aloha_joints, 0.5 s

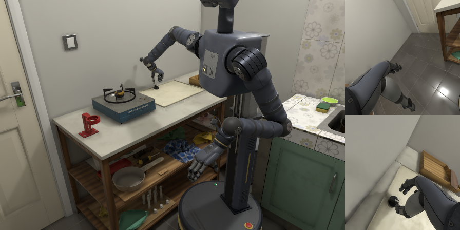R joints 32 96 -87 64 80 -62 143, 129 -821 72, 4 -18 -98, -93 -38 3, 38, tips 15 20 124, 24 73 126, 6 73 126, -10 41 66, -21 39 60. L joints -33 8 24 140 26 -74 -9, 304 319 67, 0 0 -100, -100 0 0, 96, tips 15 12 123, 21 -106 124, 4 -106 125, -13 -107 122, -28 -104 102. Torso joints 753. Base. Camera 706 1047 729, -32 -84 -44, -93 36 -2
[-0.578, 0.143, 0.419, 2.448, 0.461, -1.290, -0.155, 1.00, 0.015, 0.012, 0.123, 0.021, -0.106, 0.124, 0.004, -0.106, 0.125, -0.013, -0.107, 0.122, -0.028, -0.104, 0.102, 0.565, 1.670, -1.517, 1.124, 1.404, -1.090, 2.495, 0.39, 0.015, 0.020, 0.124, 0.024, 0.073, 0.126, 0.006, 0.073, 0.126, -0.010, 0.041, 0.066, -0.021, 0.039, 0.060, 0.753, 0.000, 0.000, 0.000]

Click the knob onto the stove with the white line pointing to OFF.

[-0.578, 0.143, 0.420, 2.448, 0.462, -1.289, -0.155, 1.00, 0.015, 0.012, 0.123, 0.021, -0.106, 0.124, 0.004, -0.106, 0.125, -0.013, -0.107, 0.122, -0.028, -0.104, 0.102, 0.538, 1.582, -1.543, 1.014, 1.436, -1.041, 2.477, 0.19, 0.015, 0.029, 0.124, 0.024, 0.063, 0.125, 0.006, 0.062, 0.125, -0.010, 0.041, 0.066, -0.021, 0.039, 0.060, 0.753, 0.000, 0.000, 0.000]
